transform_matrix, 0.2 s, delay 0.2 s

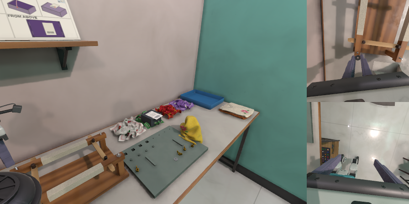R 416 -145 416, 0 0 -100, 0 -100 0, 128. L -19 733 183, 0 0 -100, 27 -96 0, 20. Base. Head 49 24. Camera 131 69 610, 60 69 -41, 75 -66 0
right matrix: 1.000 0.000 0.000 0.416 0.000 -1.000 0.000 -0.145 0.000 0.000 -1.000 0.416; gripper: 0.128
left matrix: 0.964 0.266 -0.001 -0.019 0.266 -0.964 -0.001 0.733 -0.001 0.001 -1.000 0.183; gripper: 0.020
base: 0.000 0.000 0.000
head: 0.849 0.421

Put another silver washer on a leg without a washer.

right matrix: 1.000 0.000 0.000 0.416 0.000 -1.000 -0.001 -0.145 0.000 0.001 -1.000 0.416
left matrix: 0.964 0.267 -0.003 -0.018 0.267 -0.964 0.002 0.734 -0.003 -0.003 -1.000 0.181; gripper: 0.001
